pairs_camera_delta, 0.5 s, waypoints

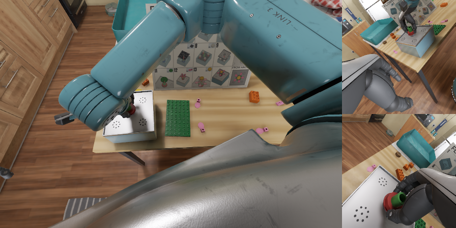R -138 -21 434, 0 46 89, -3 -89 46, 34, tips 15 22 124, 24 70 125, 7 70 125. L -378 161 285, 18 51 84, -29 85 -45, 28, tips 15 -17 124, 15 -77 126, 7 -43 74. Base. Camera 489, 0 -46 -89

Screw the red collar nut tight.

R: position x=+0 y=+0 z=+0 rotation rx=+0.0 ry=+2.0 rz=+4.0 grip=-15 thumb thumb_x=+4 thumb_y=+8 thumb_z=-1 index index_x=+0 index_y=-4 index_z=-1 middle middle_x=+0 middle_y=-2 middle_z=-1 | L: position x=+0 y=+0 z=+0 thumb thumb_x=-1 thumb_y=+0 thumb_z=+0 middle middle_x=+0 middle_y=+0 middle_z=+0
